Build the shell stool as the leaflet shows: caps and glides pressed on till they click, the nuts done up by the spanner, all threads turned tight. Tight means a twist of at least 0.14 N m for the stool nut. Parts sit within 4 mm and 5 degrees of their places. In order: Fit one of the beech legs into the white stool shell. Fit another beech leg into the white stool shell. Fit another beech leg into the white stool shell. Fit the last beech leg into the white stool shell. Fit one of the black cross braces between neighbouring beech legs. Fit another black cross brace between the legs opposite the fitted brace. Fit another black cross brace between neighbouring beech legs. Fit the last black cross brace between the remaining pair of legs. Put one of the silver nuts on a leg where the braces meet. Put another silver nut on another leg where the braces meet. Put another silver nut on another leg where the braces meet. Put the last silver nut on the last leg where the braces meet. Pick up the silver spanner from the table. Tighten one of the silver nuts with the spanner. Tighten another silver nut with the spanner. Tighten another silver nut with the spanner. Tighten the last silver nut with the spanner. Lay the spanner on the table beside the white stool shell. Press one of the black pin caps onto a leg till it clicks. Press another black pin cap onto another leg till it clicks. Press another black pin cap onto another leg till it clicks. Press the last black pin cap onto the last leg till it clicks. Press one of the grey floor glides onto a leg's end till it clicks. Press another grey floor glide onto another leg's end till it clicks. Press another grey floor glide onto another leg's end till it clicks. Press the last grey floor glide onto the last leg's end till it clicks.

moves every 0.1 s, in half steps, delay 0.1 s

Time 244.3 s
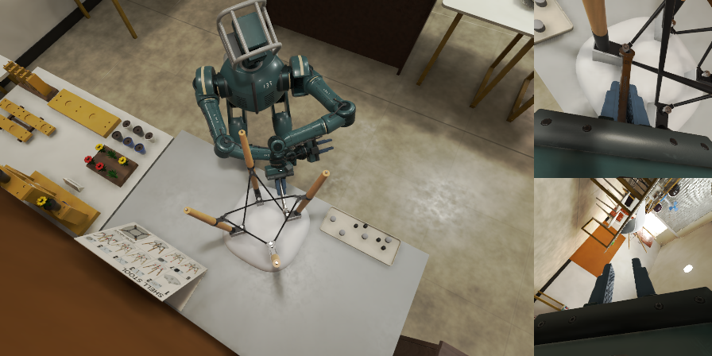C566 R559804428594510534480437575027e437773409 L498787358507573432404486476013e563744426

L498502497500496500500
L499502494500494500500
L506500494500504500500
L518498499500520500500
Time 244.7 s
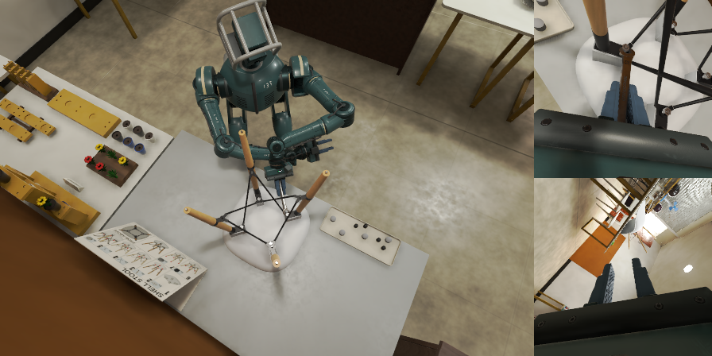C566 R559804428594510534480437575027e437773409 L498787357509573432404487474013e562744426

L529498502500536500500
L534500503500546500500
L538500501500550500500e567510552
L537498497502550499500
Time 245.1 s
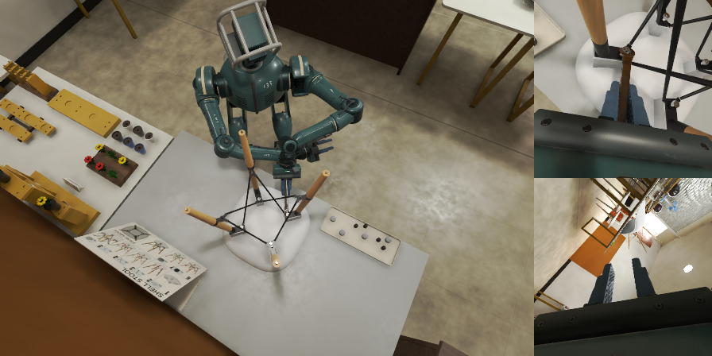C566 R559804428594510534480437575027e437773409 L505787357487573432401486503013e577747436

L539498491501552497500
L539500487499554498500
L537500484499554498500
L531502482498550497500
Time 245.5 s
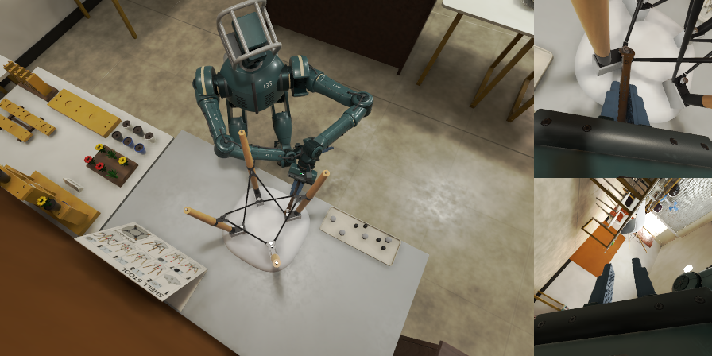C566 R559804428594510534480437575027e437773409 L513787355460573445412485544013e584752442

L529504479496548498500
L525504479496546498500
L515504487496528498500
L504502495
